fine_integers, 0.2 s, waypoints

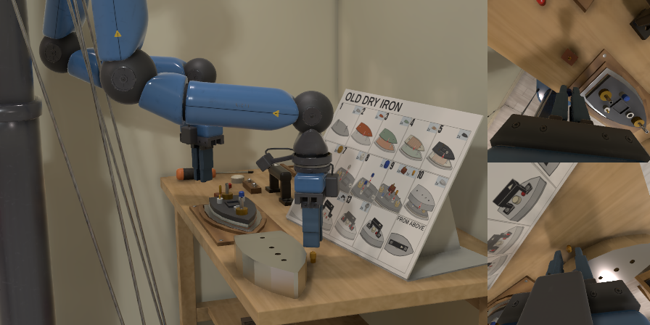R 386 -314 847, 0 0 -100, -46 -89 0, 26. L 282 118 873, 0 0 -100, 48 -88 0, 11. Base. Camera -77 -1615 1296, 25 94 -22, 97 -26 -3
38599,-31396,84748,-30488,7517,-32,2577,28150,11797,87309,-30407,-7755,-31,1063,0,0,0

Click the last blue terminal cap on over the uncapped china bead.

38589,-31417,84723,-30482,7515,-29,2577,29052,6710,88789,-30502,-7526,61,0,15,4,0
